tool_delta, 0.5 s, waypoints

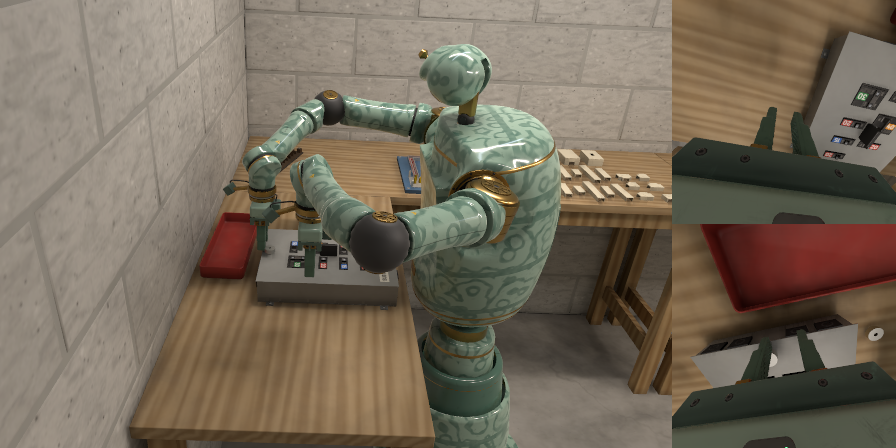R -157 723 1250, -1 100 -1, 1 1 100, 37. L -29 650 1020, 0 100 0, 0 0 100, 22. Base. Camera 1661, 2 47 88, 100 -4 0

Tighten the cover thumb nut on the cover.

R462513500499500500499 L499500499500500500500 B500500500
